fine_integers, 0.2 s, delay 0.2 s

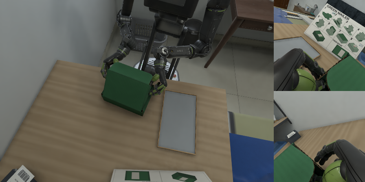R 530 -148 117, 83 37 -41, 41 -91 1, 28, tips 15 25 124, 24 68 126, 7 68 126, -10 39 64, -22 39 59. L 535 76 115, 84 -37 -41, -40 -92 0, 0, tips 15 -36 124, 24 -52 126, 6 -50 123, -10 -43 56, -22 -42 51. Base. Camera 885 134 798, -43 -16 -89, -38 92 2
53009,-14843,11670,-24176,-5185,-15586,2793,1516,2534,12433,2353,6815,12555,665,6839,12559,-957,3913,6365,-2159,3922,5873,53453,7551,11498,24087,-5077,15651,0,1459,-3589,12351,2404,-5157,12598,573,-5011,12306,-1035,-4325,5596,-2206,-4195,5071,0,0,0

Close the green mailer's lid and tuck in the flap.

49006,-17959,12584,-24139,-5273,-15371,4152,1493,1819,12451,2365,7580,12563,666,7565,12569,-956,4016,6513,-2144,3944,5917,53379,7366,11336,24074,-5166,15554,0,1479,-5035,11826,2169,-4338,12221,568,-4923,12273,-1070,-4273,5572,-2135,-4115,5141,19,-13,0
